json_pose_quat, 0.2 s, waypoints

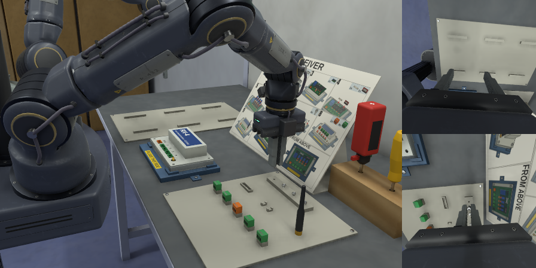R 545 -192 60, 0 0 -100, 100 0 0, 8. L 393 327 166, 0 0 -100, 100 -1 0, 72. Base. Camera 82 -869 443, 35 86 -37, 93 -37 0
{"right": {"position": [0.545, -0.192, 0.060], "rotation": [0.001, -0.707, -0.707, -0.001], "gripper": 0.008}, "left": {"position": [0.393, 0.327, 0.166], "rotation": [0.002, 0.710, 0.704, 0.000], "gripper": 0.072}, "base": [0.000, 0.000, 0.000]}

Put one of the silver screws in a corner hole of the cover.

{"right": {"position": [0.538, -0.181, 0.078], "gripper": 0.000}, "left": {"position": [0.393, 0.326, 0.166]}}
